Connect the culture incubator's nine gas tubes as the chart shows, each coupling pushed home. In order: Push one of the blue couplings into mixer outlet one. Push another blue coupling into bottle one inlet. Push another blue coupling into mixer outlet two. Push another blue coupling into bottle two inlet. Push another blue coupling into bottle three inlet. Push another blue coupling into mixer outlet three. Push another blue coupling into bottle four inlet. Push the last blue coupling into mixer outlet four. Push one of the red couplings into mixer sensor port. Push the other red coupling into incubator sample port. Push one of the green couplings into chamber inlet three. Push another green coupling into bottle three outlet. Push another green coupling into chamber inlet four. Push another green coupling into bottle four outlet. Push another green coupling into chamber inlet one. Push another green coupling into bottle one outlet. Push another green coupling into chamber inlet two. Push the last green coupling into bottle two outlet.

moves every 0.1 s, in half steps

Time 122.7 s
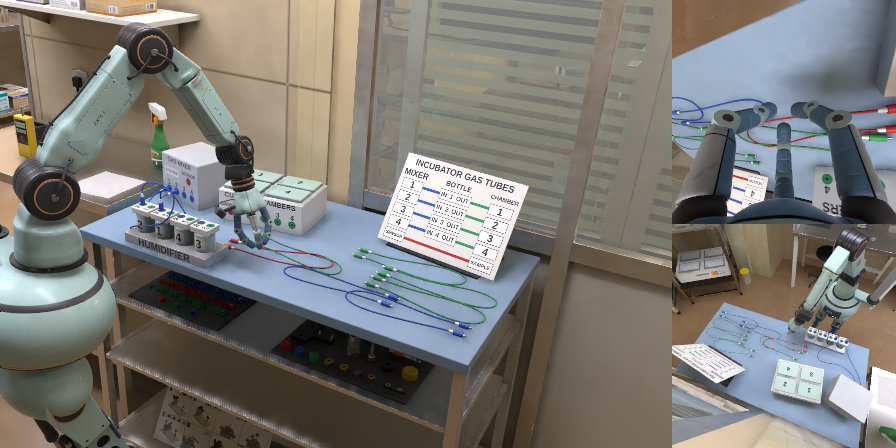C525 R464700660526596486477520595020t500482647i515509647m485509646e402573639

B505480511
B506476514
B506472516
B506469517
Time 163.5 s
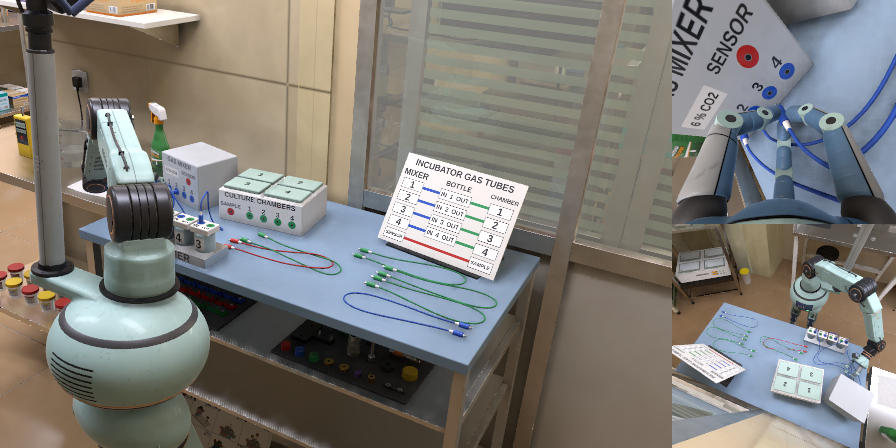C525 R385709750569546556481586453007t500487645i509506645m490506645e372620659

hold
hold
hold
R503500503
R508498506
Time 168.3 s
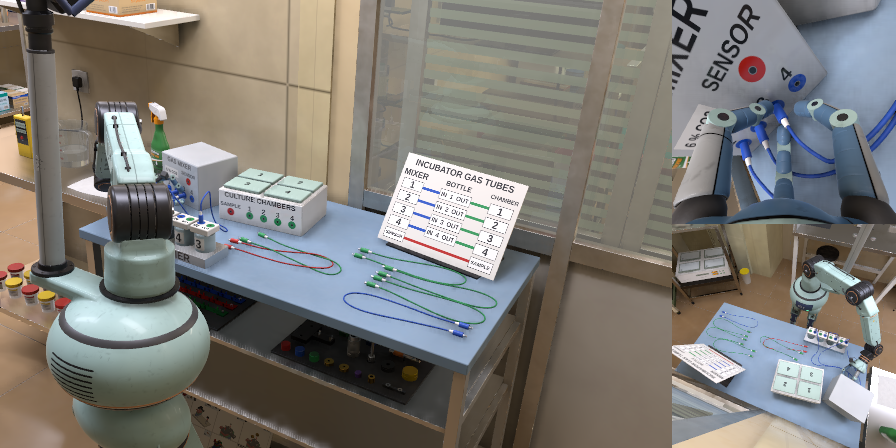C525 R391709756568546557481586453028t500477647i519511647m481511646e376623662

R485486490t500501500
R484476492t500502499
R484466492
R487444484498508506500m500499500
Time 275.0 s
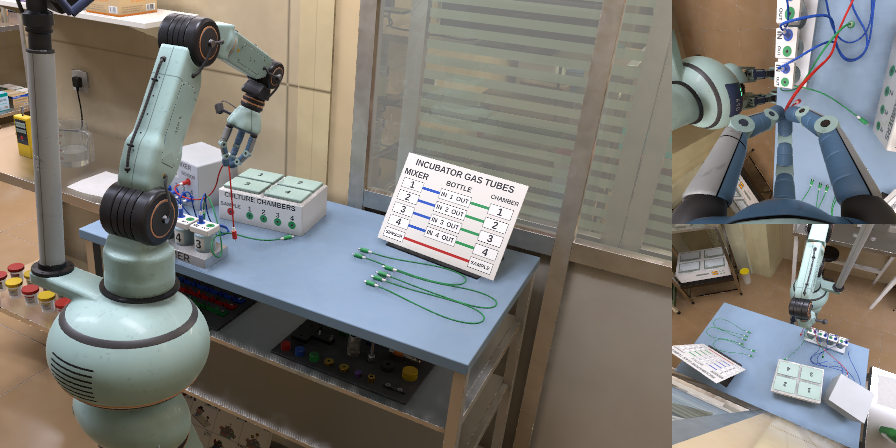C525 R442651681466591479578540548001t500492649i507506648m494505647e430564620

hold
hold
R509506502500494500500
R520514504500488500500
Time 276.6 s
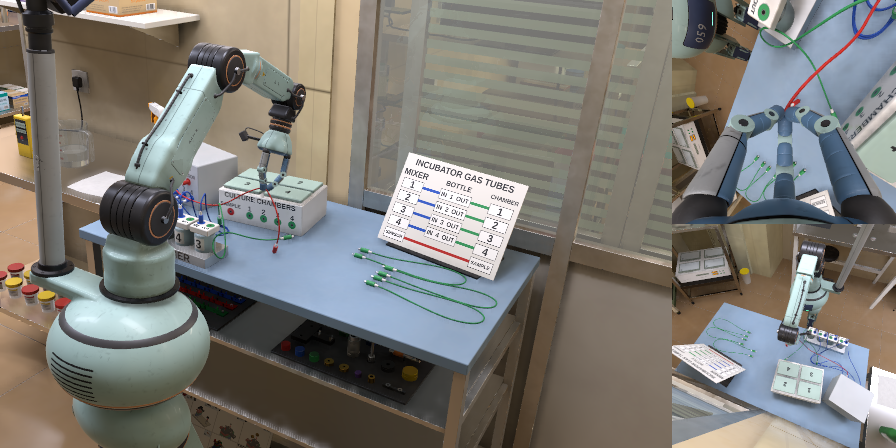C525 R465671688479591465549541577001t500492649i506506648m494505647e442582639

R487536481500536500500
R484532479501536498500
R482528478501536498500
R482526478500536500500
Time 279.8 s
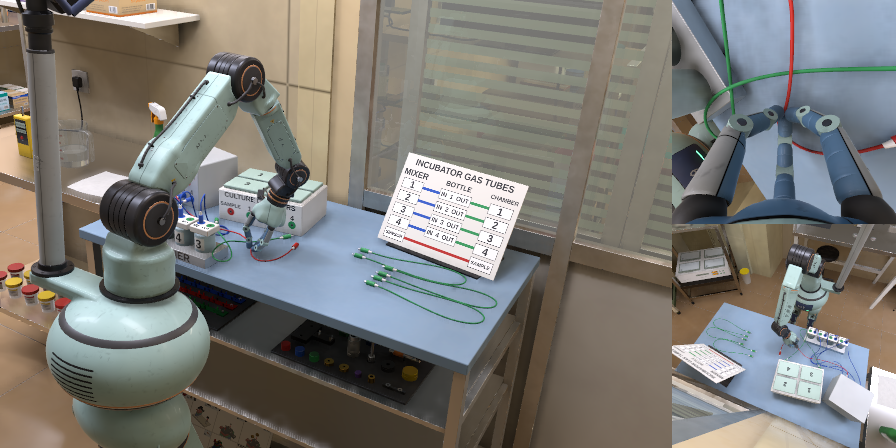C525 R458712680460592503591540494002t500490648i507506647m493505646e452586636

Rt500489498i511504499m489505500
Rt500490499i510505500m488505501
Rt500495500m494503501
Ri502501500
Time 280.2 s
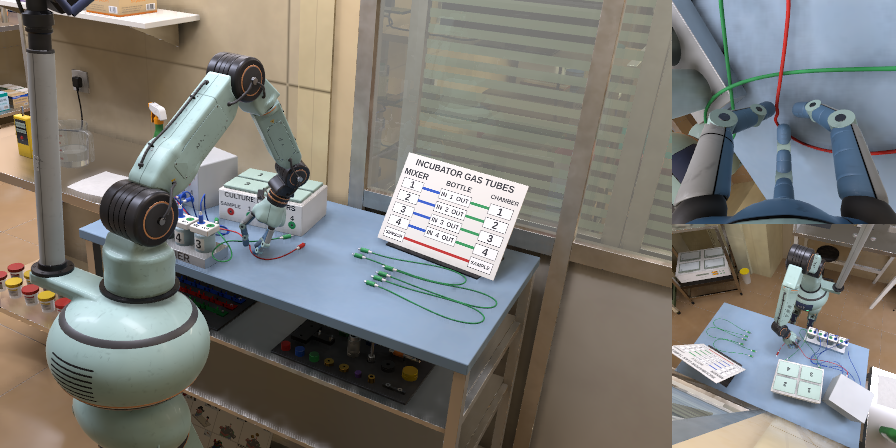C525 R458712680460592503591540494024t500480646i517510646m483510646e452586636

hold
hold
R500498500
R500496500
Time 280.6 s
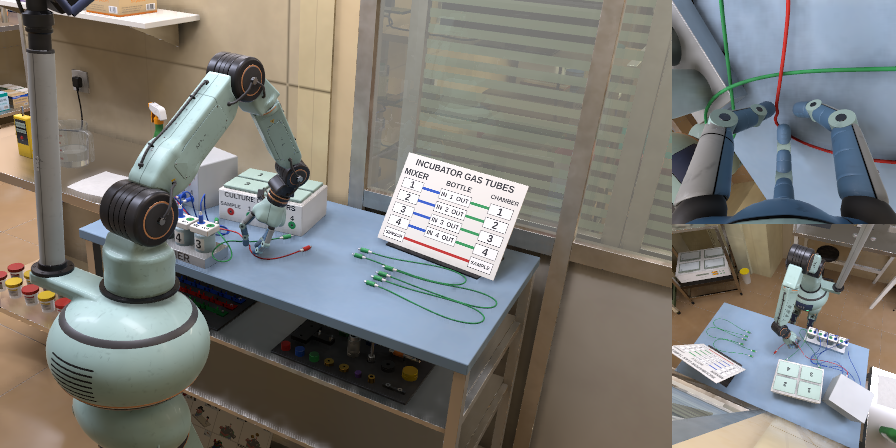C525 R458712680460592503591540494024t500480647i517510646m483510647e452586636

R500496500
R501490498500500503500
R501480498499502507500
R503468497501506511500
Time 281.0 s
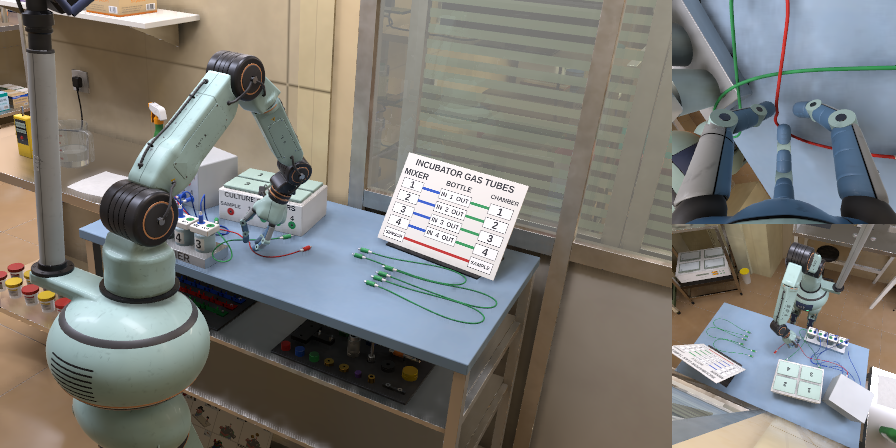C525 R458708680457590503590543493024t500480647i517510646m482510647e452585635

R501456493502510517500
R496454486502512523500
R490460481504516529500
R483470476505520532500
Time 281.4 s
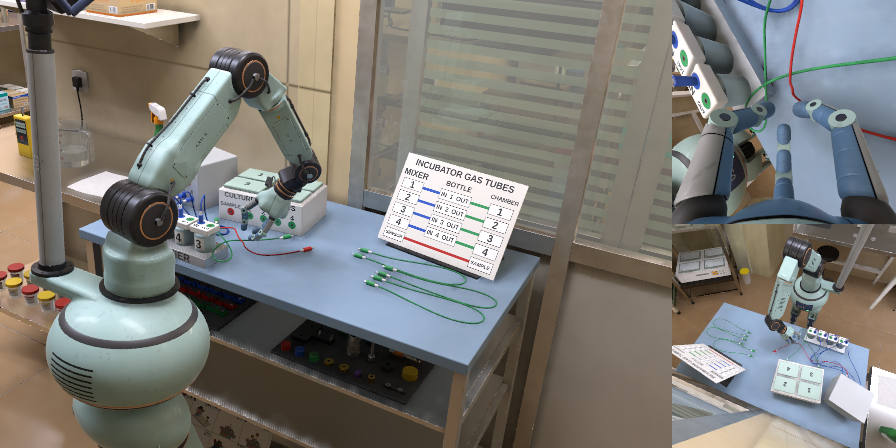C525 R457699677442581511579559485024t500480647i517510646m482510647e455582630

R480478474507520532500
R477482471509520533500
R474484471509520533500
R473482470510520532500
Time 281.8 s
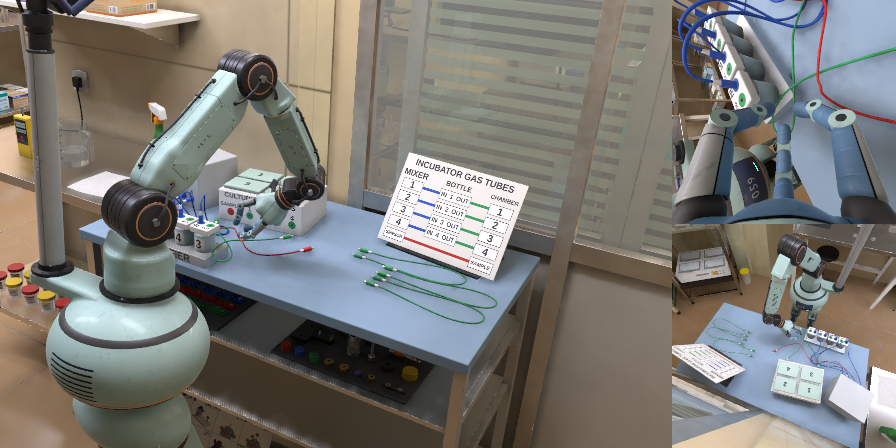C525 R451694671427564526560577479024t500480647i517510646m482510647e460582625

R470482470512520530500
R469486472512518530500
R466492475511516527500
R470498480511514522500
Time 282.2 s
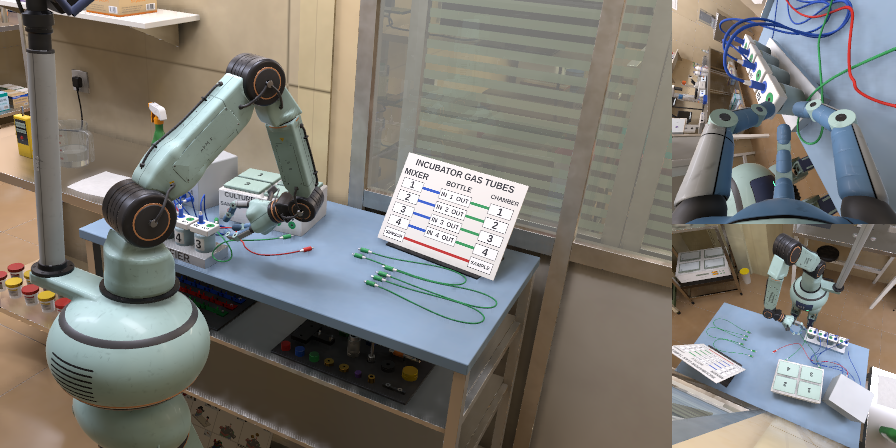C525 R444691666421545541540589479024t500480647i517510646m482510647e464583622

R473502483509510518500
R477506487509508515500
R482506493507506511500
R488504495504502508500
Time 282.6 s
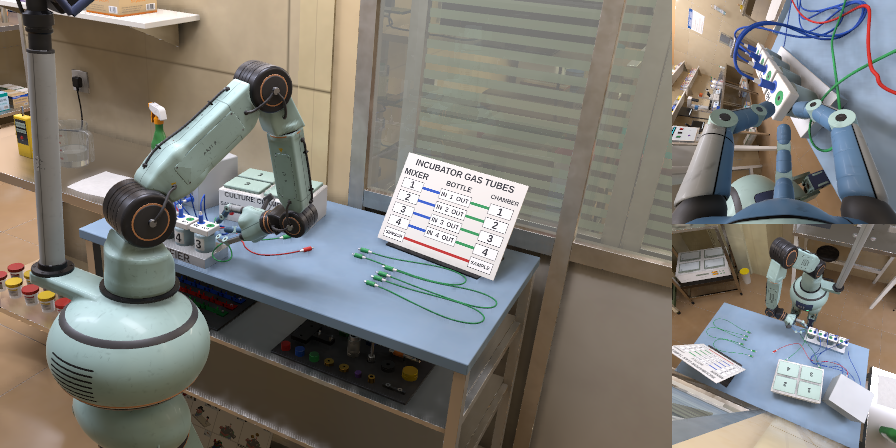C525 R439692664419535548530594482024t500480647i517510646m482510647e468587622

hold
hold
hold
R495504503
R491506505
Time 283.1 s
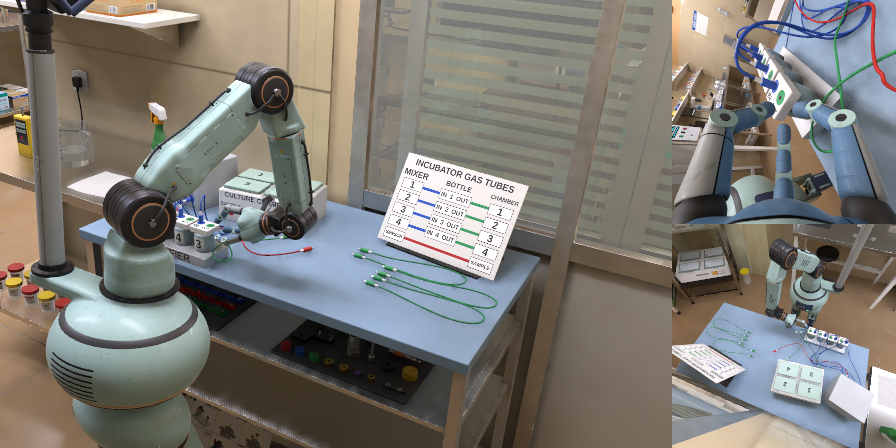C525 R439692664419534547529594483024t500480647i517510646m482510647e469588622

R488504508
R488500508501500498500
R489500507
R492500504
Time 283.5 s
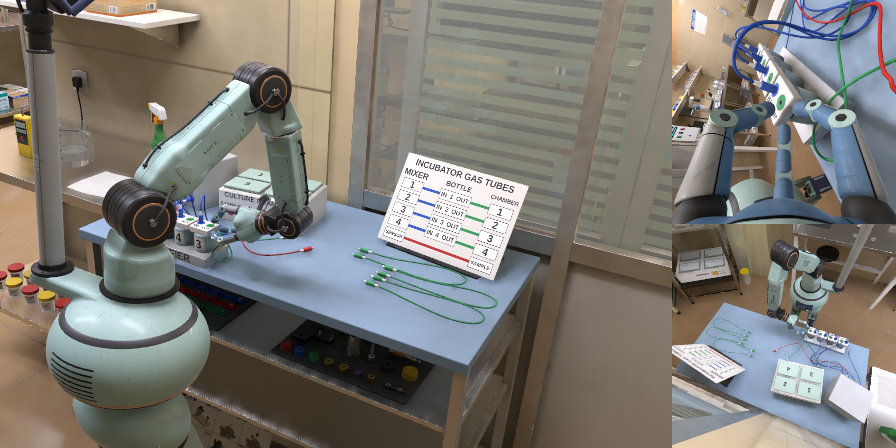C525 R436693665419534548530594483024t500480647i517510646m482510647e468588624

R492500504
R489500507
R485500509
R480500512i501500501
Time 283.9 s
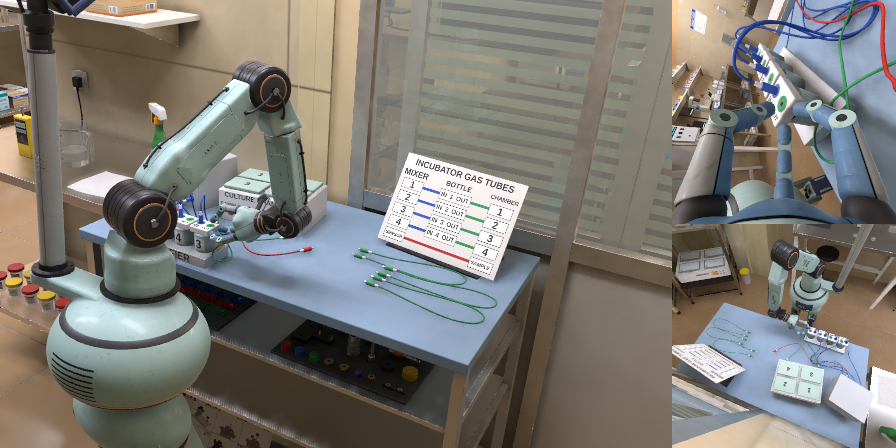C525 R435692665419534547530594483025t500480647i517511646m482511646e467587624

R472502516
R465502521i501498501
R458502523i502497502m498497502
R453502526i504497502
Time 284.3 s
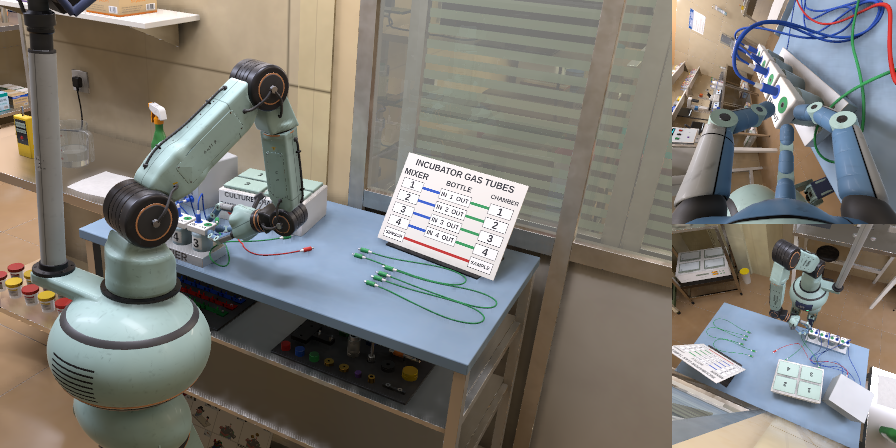C525 R433692667419535548531594483023t500480647i515512645m486513645e465586626

R449502528i505496503m495496503
R449502528
R448502529i506496503m493496503
R448502529i507496503m492496503
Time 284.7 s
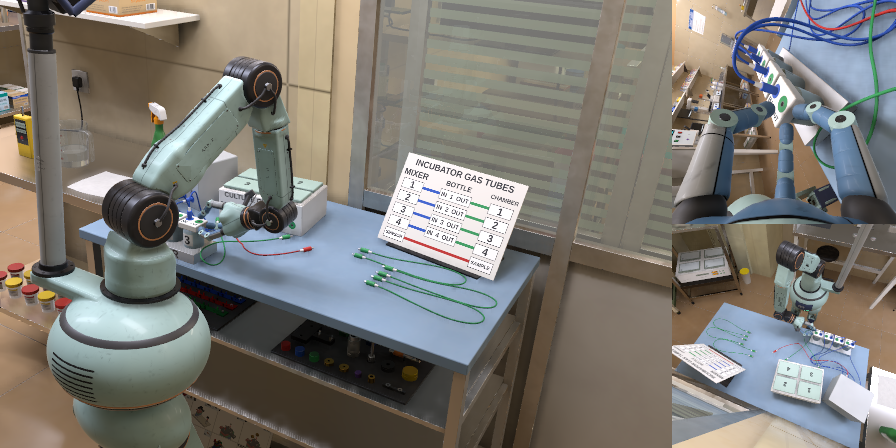C525 R426692671419535548530594483022t500480647i515511645m486512645e461586630

R445502530m491496503
R446502528i507497503m492496503
R446502528m492497503
R446502531i506497503
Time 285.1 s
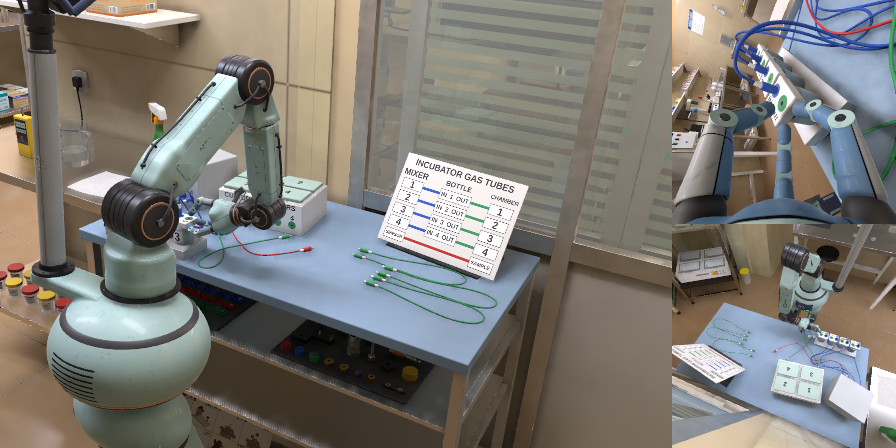C525 R418692676419535548530594483024t500480647i518510647m483510646e456586633

R446502531m493497503
R449502528m494498503
R450502526
R449504528
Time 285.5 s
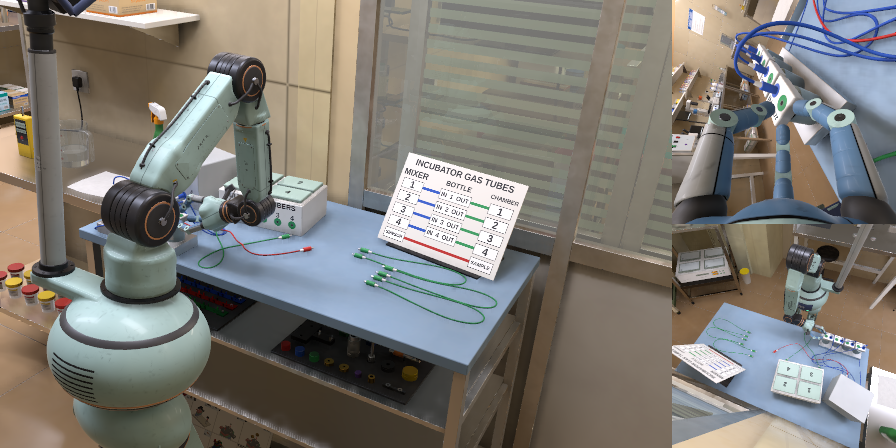C525 R411692680419535548530594483026t500480647i519510648m480510647e451586637

R452504528499500502500i504498501m496498502
R456502526
R458502523i503499501m497498502
R462502521m497498501
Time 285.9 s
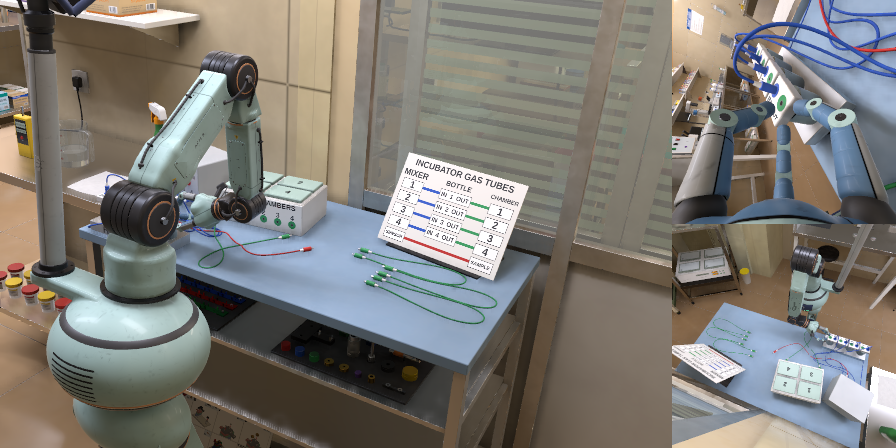C525 R406692683419535547530594482027t500480647i519510647m481511647e447585639

R466502519m497497501
R470504517i502498501m497497501
R474504513502500501500
Rm498496501
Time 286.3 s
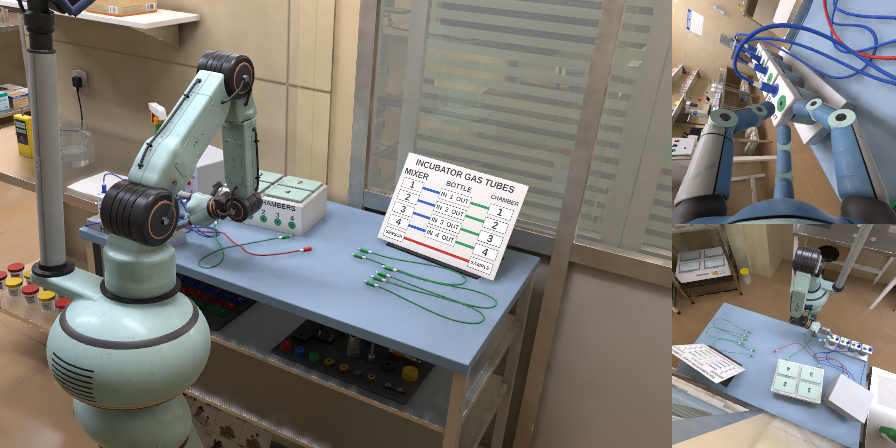C525 R403693684419535547530594482026t500480647i519510647m481511647e445586641

R482502509
hold
Ri502499501
hold
hold
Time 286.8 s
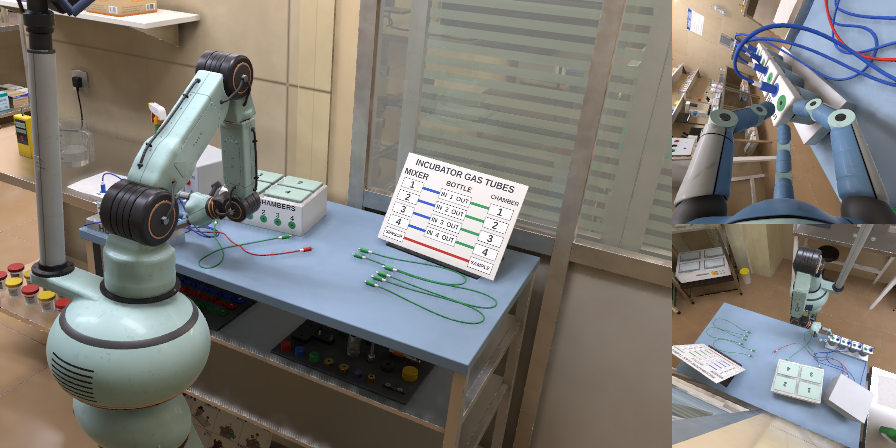C525 R402693685419535547530594482026t500480647i519510647m482510647e445586641

R500500500
R514498493m498497501
R531490484i499500500m499498500
R544482481500502500500i498501499m502502499
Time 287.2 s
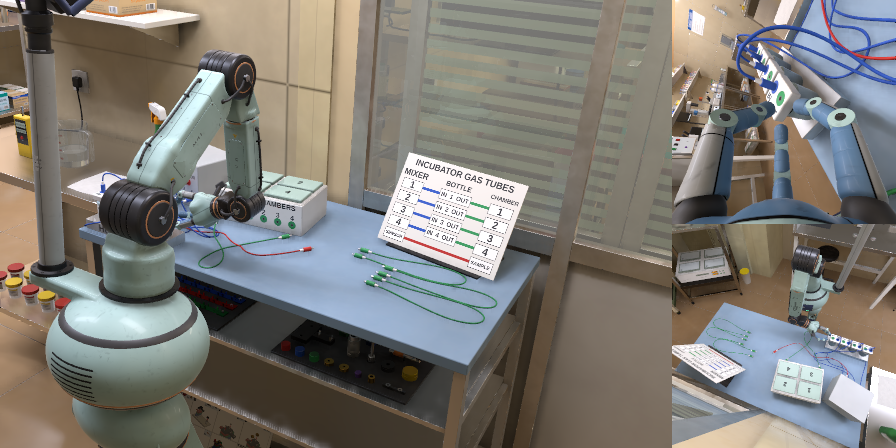C525 R407691683419535548530594482027t500480647i520509648m479508648e447585639

R541490507498510499500m503502499
R530504543497520497500
R526512573494532495500
R526514591491540492500m500501500
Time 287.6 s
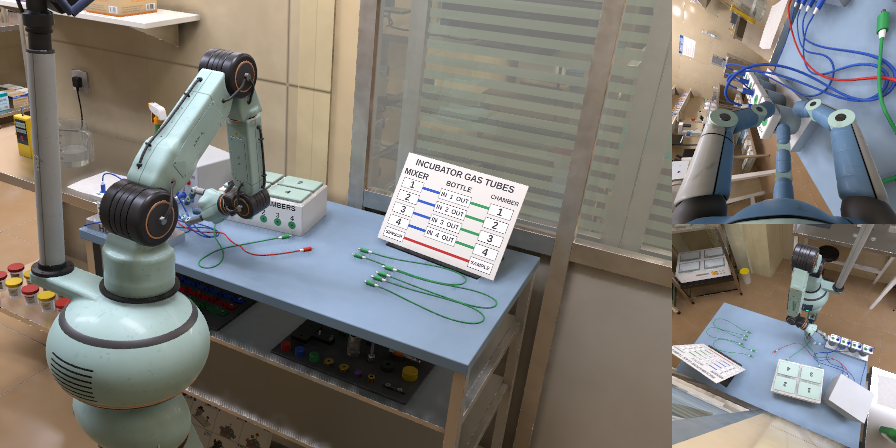C525 R414692694430539560528592474025t500480647i518510647m482510647e448584638

R523514607489546491500
R520514617488550490500t500501499i498499499m503499499
R517516612485550490500t500501500i498500500m502499500
R513520601483548489500t500501500
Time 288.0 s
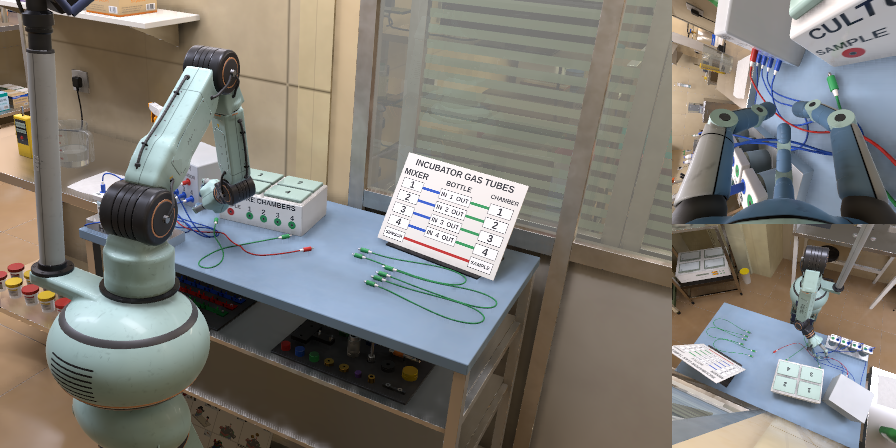C525 R419696718456549575522587456022t500480646i517510646m484509647e438584642

R509528574483544489500i499500500
R506534546484536492500
R506536528484528492500
R506532521486522491500
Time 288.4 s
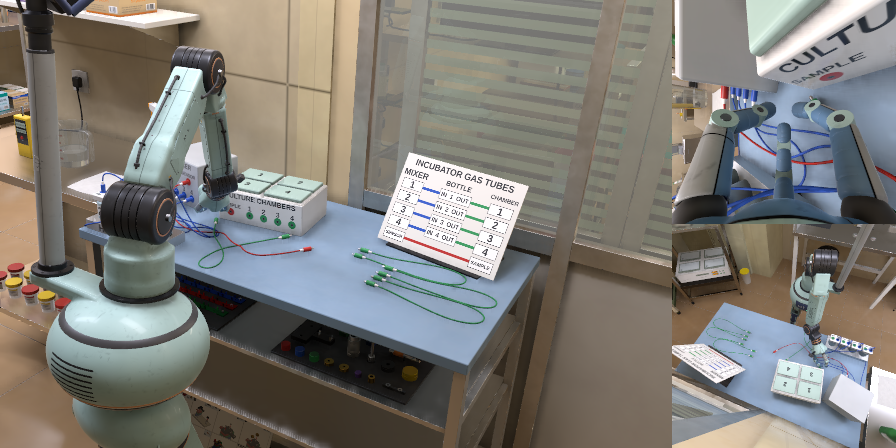C525 R421703728477560577515580441022t500481647i516510646m484509647e429585647

R507526514489516494500
R504518508494510495500
R502508504497506497500
hold
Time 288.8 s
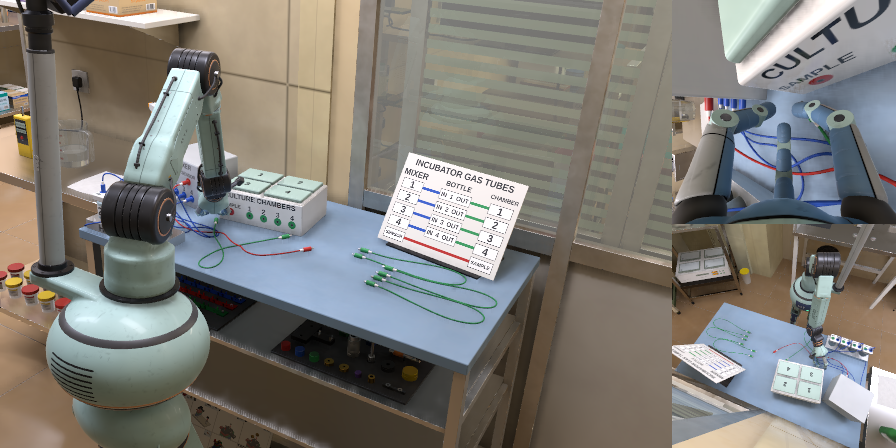C525 R422706730484564575512577437022t500481647i516510646m484509647e427587649

hold
hold
R503504497
R505508497
R505510497
